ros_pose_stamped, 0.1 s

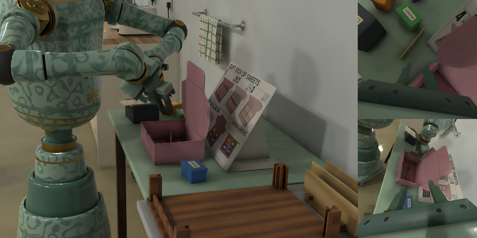R 434 -234 1057, 0 84 -55, 45 49 75, 56. L 361 152 883, 18 41 -89, 91 -40 1, 32. Base. Camera 897 -1561 1412, -26 92 -30, 96 28 1
right_pose: {position: {x: 0.4335, y: -0.2341, z: 1.0567}, orientation: {x: -0.203, y: -0.857, z: -0.461, w: 0.110}}
right_gripper: {position: 0.0560}
left_pose: {position: {x: 0.3608, y: 0.1518, z: 0.8833}, orientation: {x: -0.815, y: -0.532, z: -0.194, w: 0.123}}
left_gripper: {position: 0.0322}
base: {forward: 0.0000, left: 0.0000, turn_left: 0.000}

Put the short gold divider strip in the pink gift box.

left_pose: {position: {x: 0.3489, y: 0.1880, z: 0.8759}, orientation: {x: -0.858, y: -0.458, z: -0.206, w: 0.112}}
